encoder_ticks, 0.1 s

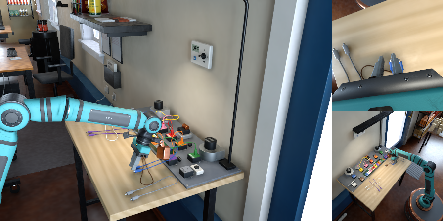R joints 28 18 89 -2 96 -3, 658 -320 43, -37 16 -91, 41 91 0, 21. Camera -128 -1201 802, 70 61 -38, 66 -75 2
2363,2253,3063,2030,3144,2012,21

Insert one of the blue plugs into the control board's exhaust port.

2362,2273,3039,2031,3181,2012,21
